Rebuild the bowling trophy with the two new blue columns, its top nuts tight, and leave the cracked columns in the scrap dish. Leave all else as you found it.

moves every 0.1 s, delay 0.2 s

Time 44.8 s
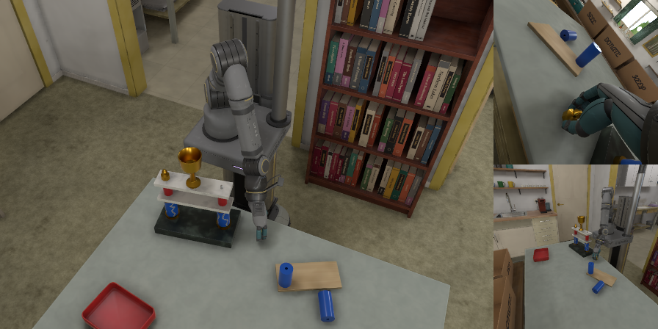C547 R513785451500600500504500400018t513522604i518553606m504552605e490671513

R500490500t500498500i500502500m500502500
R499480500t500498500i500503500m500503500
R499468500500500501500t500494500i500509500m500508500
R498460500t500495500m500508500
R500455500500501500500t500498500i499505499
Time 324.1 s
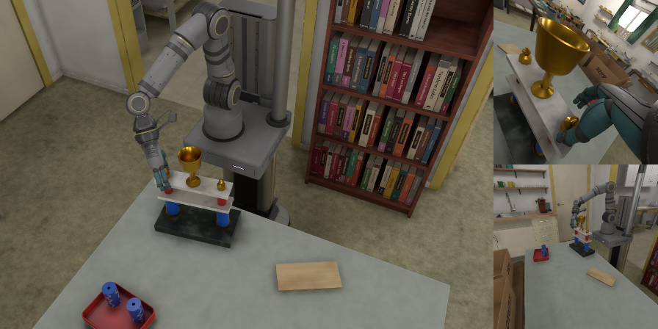C547 R446736465522598502512500401056t512505604i517573605m503574605e477660543

hold
R499500501499495503500t500504500i500496500m500497500
R499500503498489508500t500506500i500493500m500495500
R500499504497485511500
R500499504497484512500t500505500i501494500m500495500
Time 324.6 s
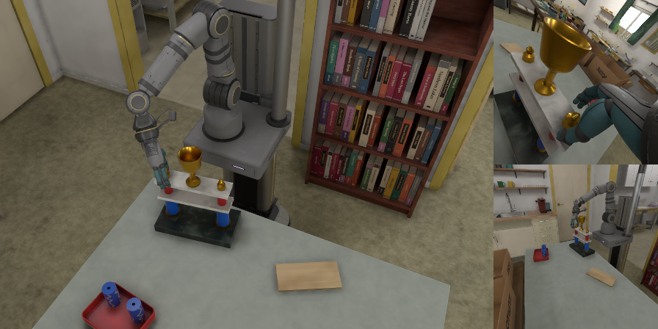C547 R446736466520598502515499401052t513507604i517572605m503572605e477660544

R500500504497484512500t500504500i501495500m500495500
R500500504497483511500t500504500i500496500
R500500503497477507500t500504500i500496500m500496500
R500500502499469503500t500504500i500496500m500496500
R499500500500459501500t500504500i500496500m500496500
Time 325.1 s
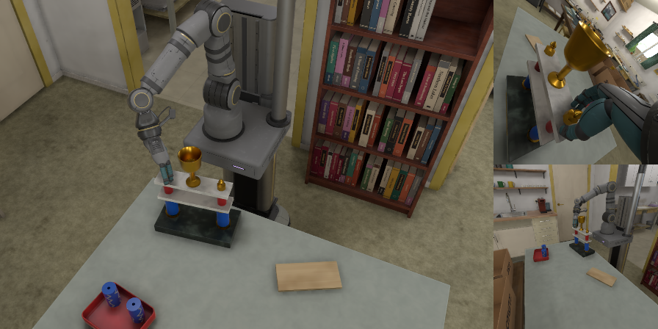C547 R446736468502600500539500408038t513514604i518563605m504565605e478660546

R499500499500453500500t500504500i500496500m500496500
R499500500500449500500t500504500i500496500m500496500
R499500500500448500500t500504500m500496500
R499500500500447500500t500504500i500497500m500496500
R498500500500448500500t500504500i500497500m500496500
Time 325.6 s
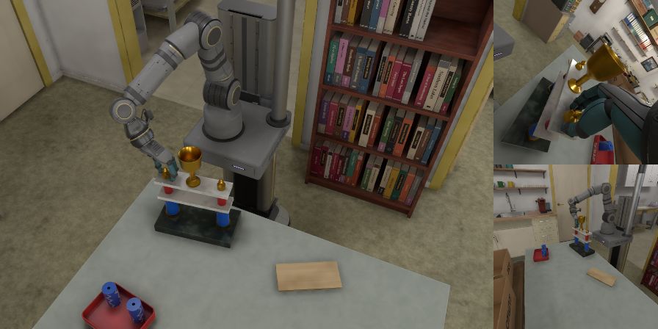C547 R446736468500600500587500452026t513519604i518557605m504559605e472662533

R499501500501453500500t500504500i500497500m500496500
R499500500501462500500t499499500i500497500m500496500
R500500500500488500500i500501500m500496500
R500500500500516500500t500505499i500499500m500499500
R500500500500540500500t501515496i499493498m500498499
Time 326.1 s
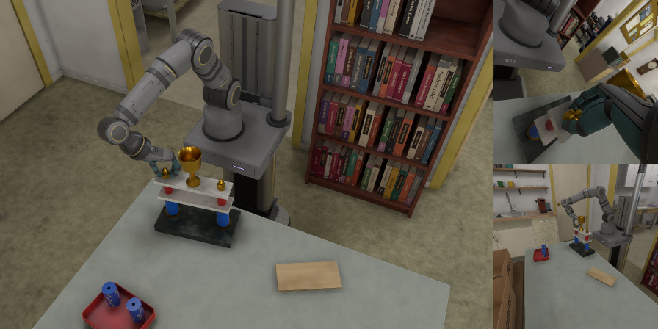C547 R445736468500600500598500520020t513522605i518554605m504554605e466668520

R500500500500552500500t502522493i499488496m500496498
R500500499500558499500t501517495i499491497
R500500499499559500500t501517495i500490497m500495498
R500500499499559500500t501519493i500489496m500494497
R500500499500557500500t502522492i500487495
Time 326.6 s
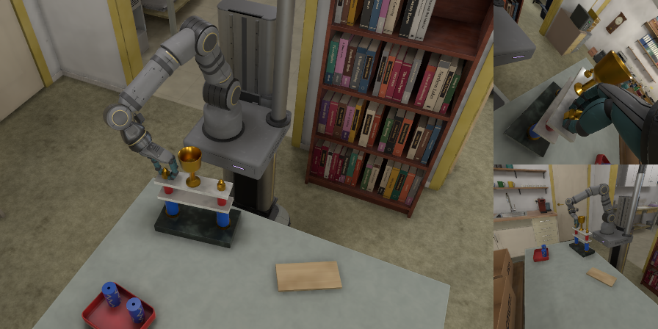C547 R445736468500600500590500457017t513524604i517553605m503554605e470664529

R500500499500553499500
R499499499500545499500i499488496
R499499499499529500500m501493497
hold
hold
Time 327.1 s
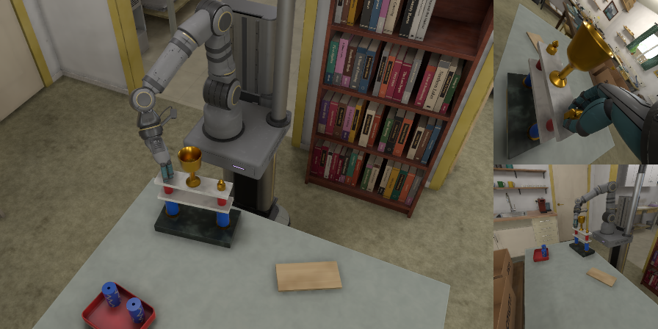C547 R446737468500600500532500405016t513525604i519553605m503554605e479660547

hold
R499500499501521500500
R499500499501542500500
R499500499500555500500
R499499499499555500500
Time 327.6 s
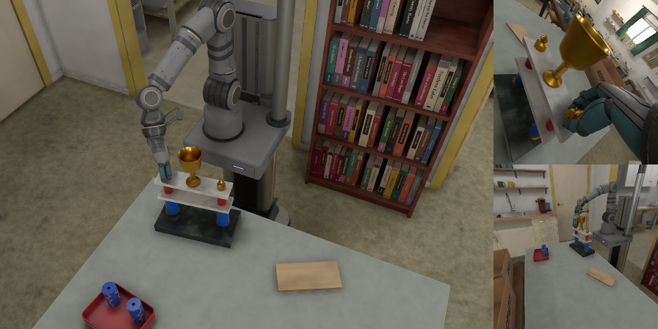C547 R446737468500600501513501401016t513525604i518553605m504554605e481660550

R499500499499542500500
R499500499499525500500
hold
hold
hold
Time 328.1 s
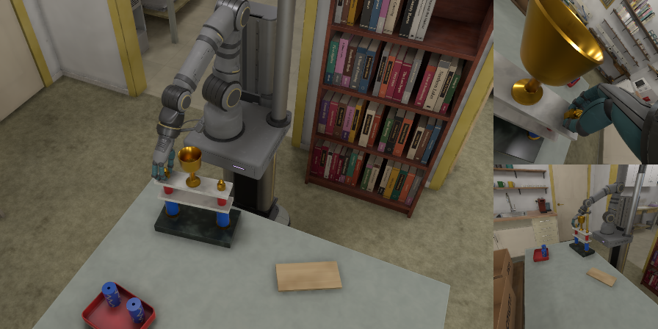C547 R446737468500600500452500412016t513525604i518553605m504554605e492661555

Rt503519493
R499500500500498500500t501509497i499494498m500496499
R499500500500497500500t500499500i500501500m500501500
R499500500500496500500
R499500500500494500500t500499500i500502500m500502500
R499500500500482500500t500498500i500502500m500502500
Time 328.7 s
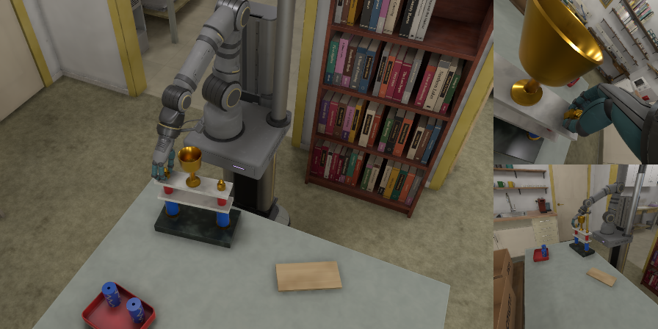C547 R446737468500600500453500412018t513524604i518554605m504555605e492661555

R499500500500468500500t500497500i500503500m500503500
R499500500501453499500t499494500i500505500m500505500
R499500500500444500500i500505500m500503500
R499500500500438500500t499497500i499504500m500502500
R499500500499435500500
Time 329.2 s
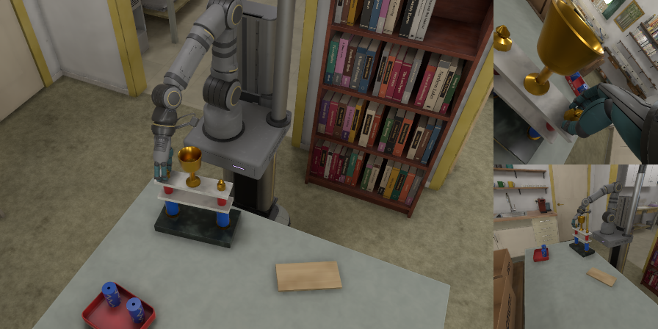C547 R446736468500600500485501401025t514521604i518558605m504559605e485660556

R498500500499434500500
R498500500499434500500
R499500500500434500500i500499500
R499500500500435500500
R499500500500441500500
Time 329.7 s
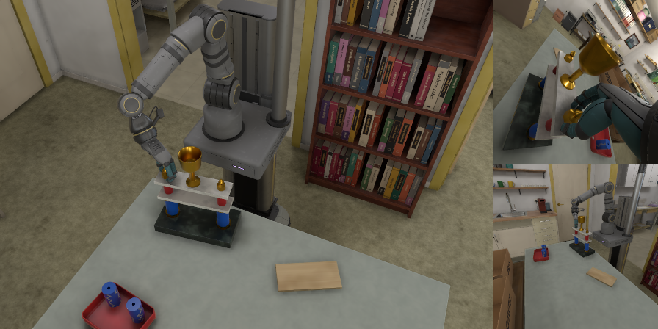C547 R445736468500600500573500432031t513517604i517562605m504561605e475661537

R499500501500449499500
R500500501501466499500
hold
hold
hold
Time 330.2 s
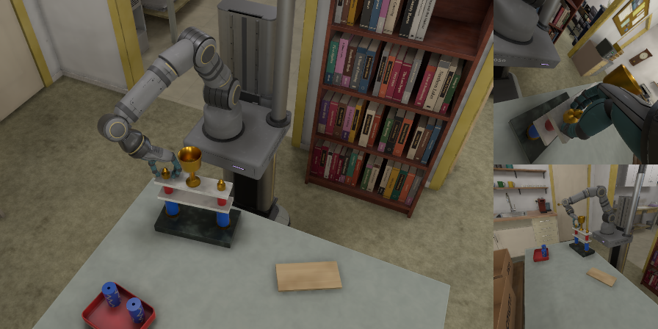C547 R445736468500600500600500509031t513517604i518561605m504561605e468668520

hold
R500500500500501500500t500504500i500496500m500496500
R500500500500503500500
R499500500500504500500t500504500i500496500m500496500
R499500500500504500500t500504500i500496500m500496500
R499500500500504500500t500504500i500496500m500496500
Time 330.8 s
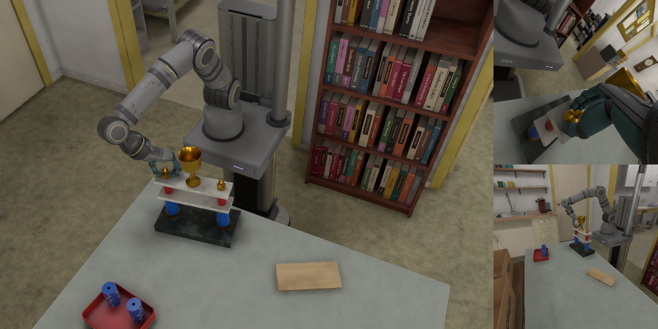C547 R445736468500600500599500512026t513519604i517558605m504558605e468668519

R500500500500504500500t500504500i500496500m500496500
R500500500500504500500t501500500i501500500m499500500
R499500500500508500500t501509498i500495499m500498499
R499500500500524500500t502518494i499489496m500495497
R500500500500540500500t503524492i499485495m500492497
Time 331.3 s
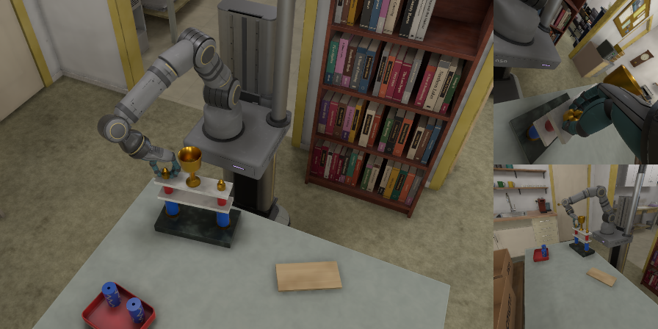C547 R445736468500600500600500506020t512522605i518555605m504554605e468668520

R500500500499536500500
Rt502516495i499490496m501494498
R500500499500506500500t502518494i499489496m501494498
Rt502516495i499490497
hold
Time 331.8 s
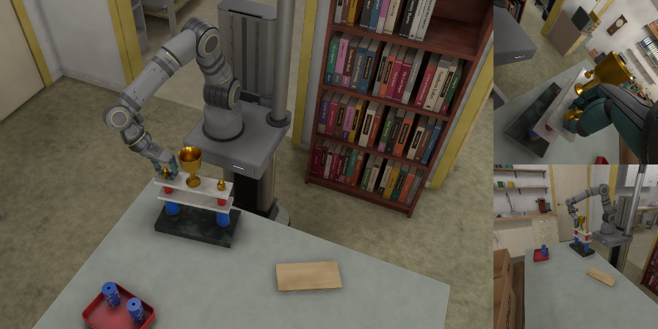C547 R445736468500600500594500466017t512524604i518553605m503554605e471664528

R499500500500503500500
R500500500500521500500
R500500500500542500500
R500500499500557500500i499489496
R499500499499558500500i499490497
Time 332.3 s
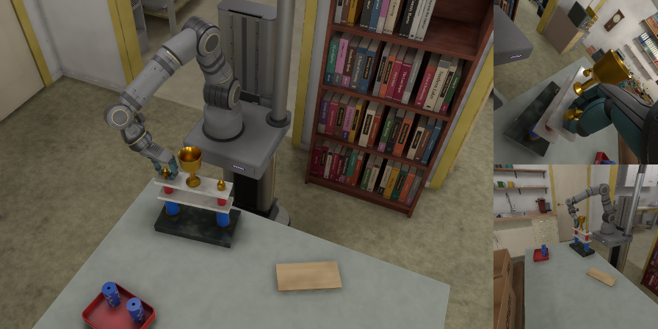C547 R445736468500600500591500459017t513524604i518553605m503554605e471664529

R499500500499541500500t502518494i499489496
R499500500499521500500t502521493i499487496m500493498
Rt503522492i499485495m501492497
hold
Rt502515495i499489496m501494497
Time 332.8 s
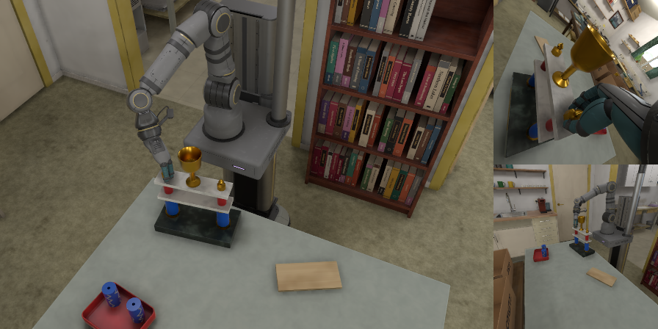C547 R446736468500600500544500410017t512524604i518553605m503554605e478660546

R499500500500503500500i499490496
R499500500501521500500
R499500500501541500500m500494498
R499500500500554500500t502516495i499489496
R499500500499555500500t502517494i499488496
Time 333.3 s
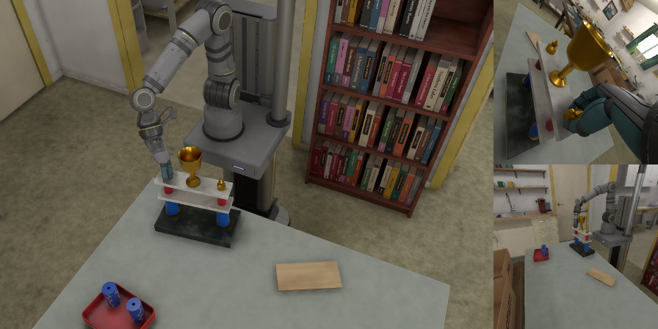C547 R446737468500600500530500405017t513524604i518554605m504554605e479660547

R499499499499542500500t502519493i499487495m500492497
R499499499499523500500t503521492i499485494m501491496
hold
Rm501491497
Rt503522492i498485495
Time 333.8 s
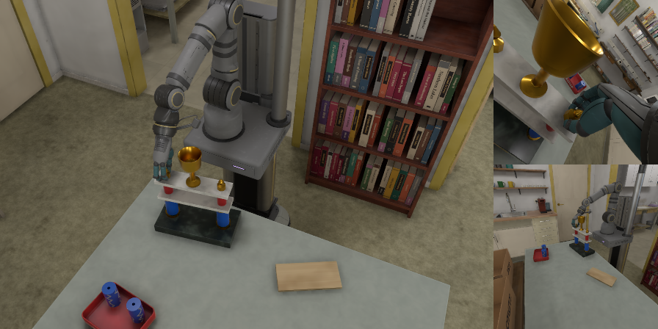C547 R446737468500600500469500405016t512525604i519553605m503554605e487661557

hold
hold
hold
R498499500t503521492
Rt502515495i499490496m500494497
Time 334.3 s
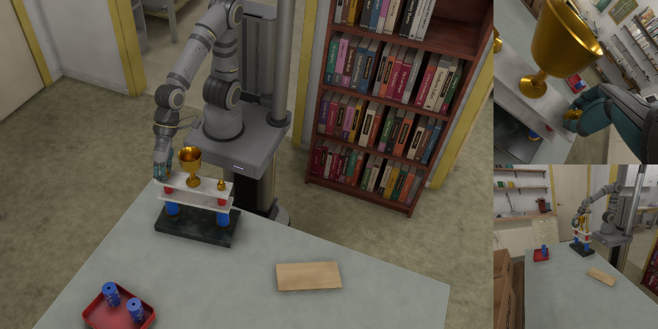C547 R446736468500600500469500405016t512525604i518553605m504554605e487661557

hold
Rt502517494i499488496m500493497
Rt502520493i499487495
Rt502522492i499485495m501492497
Rt501515495i500490497m501495498
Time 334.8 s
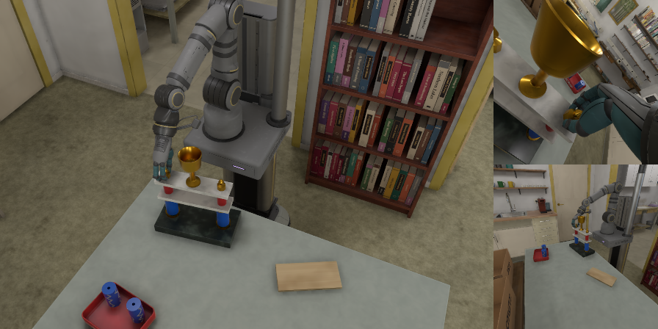C547 R445736468500600500469500405017t514524604i518554605m503553605e487661557

R499499500500499500500t500503499i500498499m500499499
R499499500500498500500t500499500i500501500m500501500
R499499500500496500500t500498500i500502500m500501500
R499499500500492500500t500498500i500502500m500502500
R499499500500481500500t499498500i500502500m500503500
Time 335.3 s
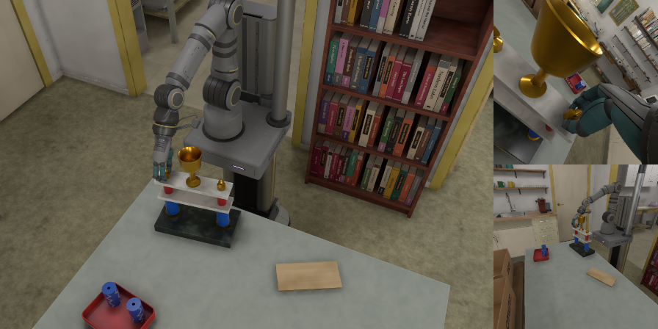C547 R445736468500600500470500405020t514523604i518555605m503555605e487661557

R499500501501468500500t499496500i500505500m500505500
R499501501501455500500i500504500
R499500500500447500500m500503500
R499500499499443500500
R499499499499441500500
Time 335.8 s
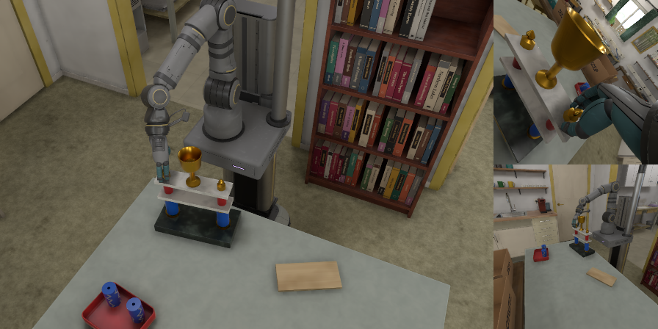C547 R445736468500600501512501401029t513519604i518560605m503560605e482660554

R499500500500441500500
R500500500500443500500
R500501500500449499500
R500500500500458499500
R499500501500474499500
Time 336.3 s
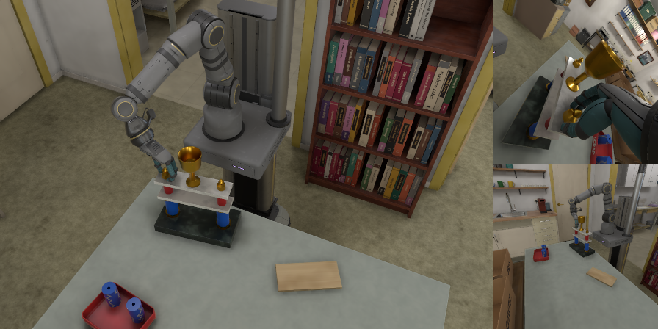C547 R445736468499600500584500446030t513518604i518561605m503561605e474662534

R499500501
hold
hold
R500499500500502501500t500503500i500497500m500496500
R500499500500503501500t500504500i500495500m500495500
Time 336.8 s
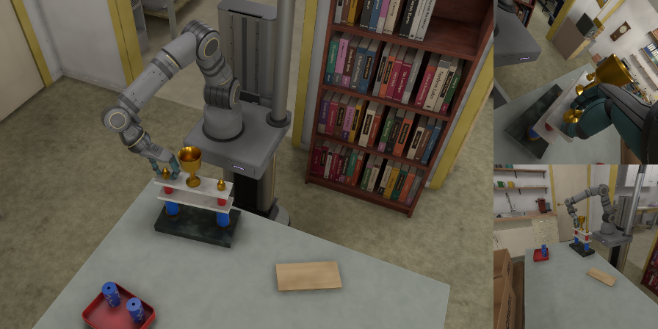C547 R445736468500600500596499474030t513518604i518561605m503561605e471665525

R500500500500504500500t499504500
R499500500500504500500t499504500i500495500m500495500
R499500500500504500500t500503500i500495500m500495500
R499500500500504500500t500504500i500497500m500498500
R499500500500504500500t500503499i500497499
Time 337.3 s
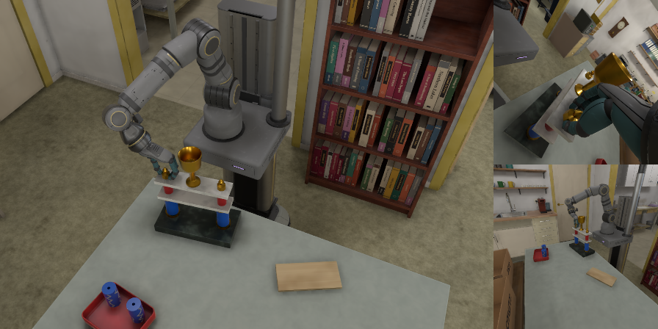C547 R445736468500600500595500469021t513522604i518556605m503555605e471665526

R499500500500507500500t501513496i499492497m501496498
R499500500500522500500t502521493i499486495m501492497
R500500499500538500500t503522492i499485495
R500499499500550500500t502519494i499487496m500492497
R500499499500550499500t502519493i499487495
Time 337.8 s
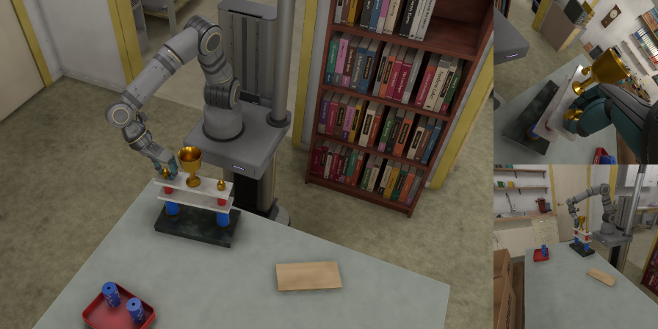C547 R445736468500600500588500453017t513525604i518554605m504555605e472664529

R499499500500536499500t502520493m500492497
Rt503520493
hold
Rt505522492i499486495m501491496
hold
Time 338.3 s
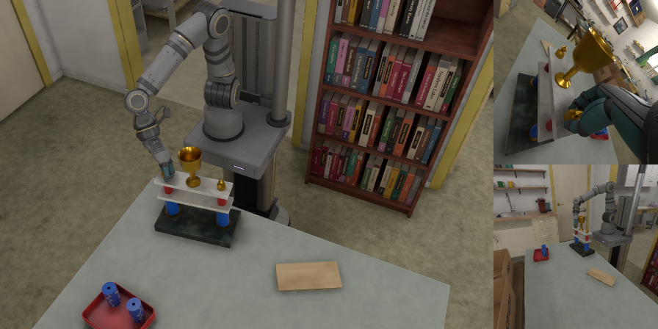C547 R446736468500600500551500414016t511525604i518553605m503554605e477660543

R499499499500502500500
R499499499500514500500
R499500499500527500500
R499500500500536500500
R499499500500537500500
R498499499499526500500
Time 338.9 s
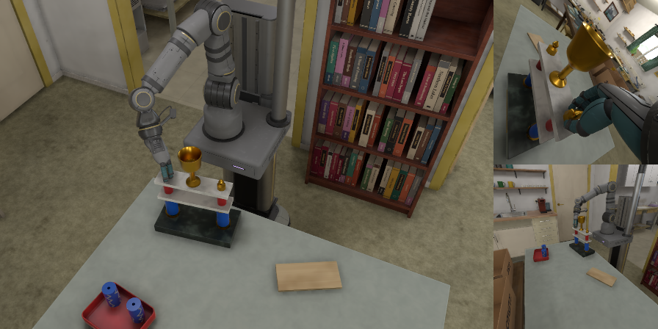C547 R446736468500600500533500405016t511525604i519553605m504554605e478660547

R498499499
R498499500500504500500t507522492
hold
hold
hold
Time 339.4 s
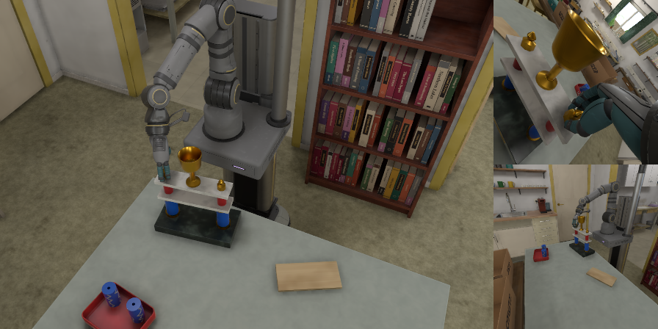C547 R446736468500600500504500400016t510525604i519553605m504554605e481660555

R498500500500514500500t508522491
R498500500500527500500
R498499500500537500500
R498499499500537500500
R498500499500527500500
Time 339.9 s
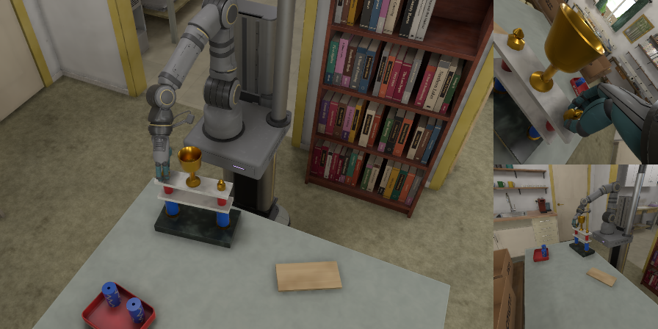C547 R446736468500600500485500401016t512525604i519553605m504554605e483660556

hold
hold
Rt509522492i497486495
R498499500500501500500
Rt510523491
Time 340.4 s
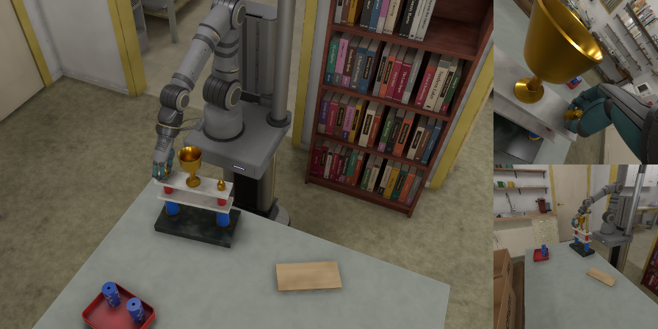C547 R446736468500600500458500409016t510525604i520553605m504554605e489661557

hold
Rt508518494i499488496m500494498
R498500500500499499500t502506499i500496499m500498500
R498500500500498499500t499500500i501500500m500501500
R499500501500497500500t500499500i500501500m500502500
R499500501501494500500t500499500i500502500m500503500
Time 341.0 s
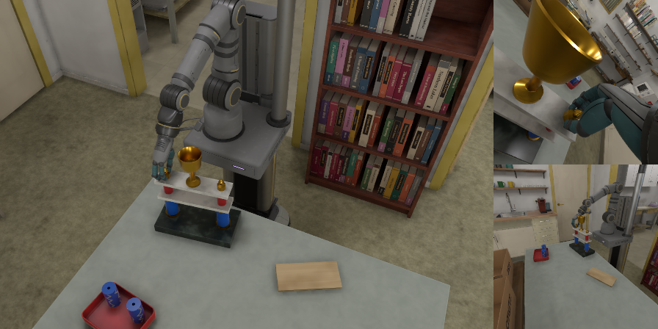C547 R445736468500600500458499409017t511524604i518554605m504554605e489661557

R499500500501482500500t500498500i499502500m500503500
R499500500501467500500t500494500i499505500m500505500
R499500500500452500500t501495500i499505499
R499500500500443500500t502496500
R499500499499437500500t502499500i500501500
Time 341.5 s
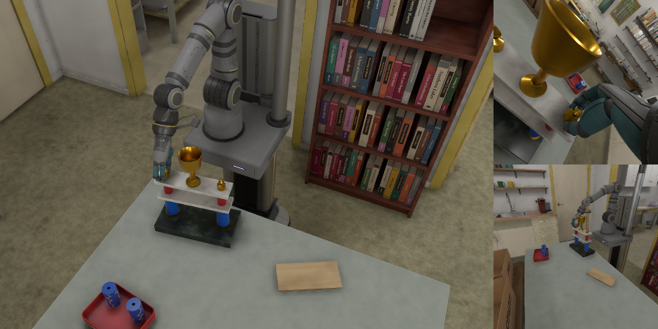C547 R445736468500600501477501403024t510521604i518558606m504558605e485661557

R499500499499434500500
R499500499499433500500
R499500500500434500500
R499500501500439499500
R500500501500447499500e484514461
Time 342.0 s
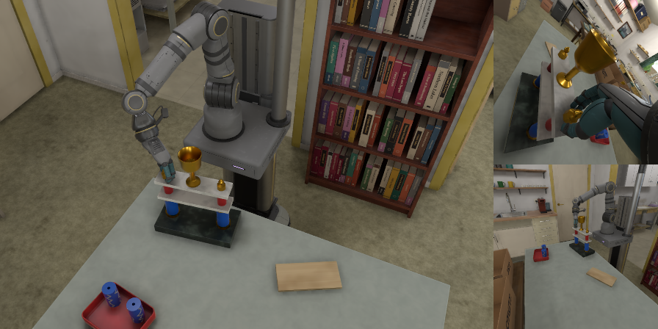C547 R445736468499600500564501423031t512518604i518561605m504561605e476661539

R500500501500465499500
hold
hold
hold
hold
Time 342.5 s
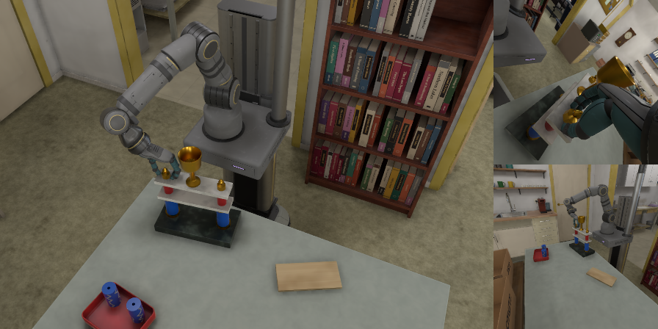C547 R445736468500600500598500482031t512518604i518561605m504561605e470666523

hold
R499499500500501500500t500505500i500494500m500495500
R499499500500503500500
R499500500500504500500i500494500m500495500
R500500500500504500500t500504500i500494500m500495500
R500500500500504500500i500499500m500495500
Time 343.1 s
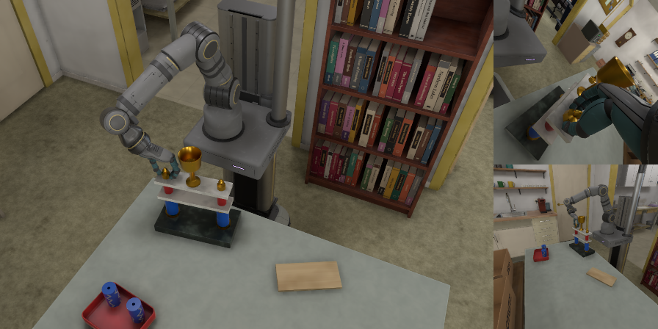C547 R445736468500600500598500480023t512521604i518556606m504557605e470666524

R499500500500504500500t501500500i500498499m500499500
R499500500500504500500t501509498i500493498m500498499
R499500500500507500500t502516495i499488496m500496497
R499500500500524500500t502517495m500495497
R499500499500540500500t502517495i499488496m500494498
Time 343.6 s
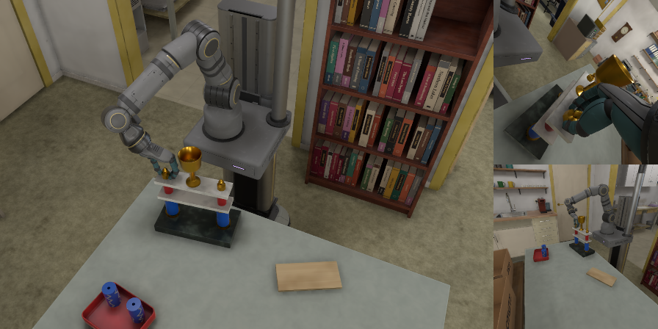C547 R445736468500600500597500474019t512523604i518554605m504555606e471665525

R499499499500537500500t503518495i499487496m500493498
Rt505516495i499488496m500495498
R499500499t508518494i499487496m500493498
Rt509521493i499486495
Rt510523491i499485494m501492497
